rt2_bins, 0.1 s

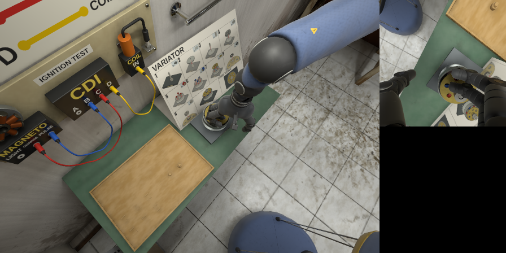R 704 -189 94, 1 0 -100, 91 42 1, 77, tips 0 -74 176, 15 27 160, -15 24 159. Base. Camera 643 140 750, 22 -32 -92, -77 -64 4

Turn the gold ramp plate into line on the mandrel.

0 128 128 128 127 129 153 132 128 128 128 128 128 128 128 128 128 128 128 128
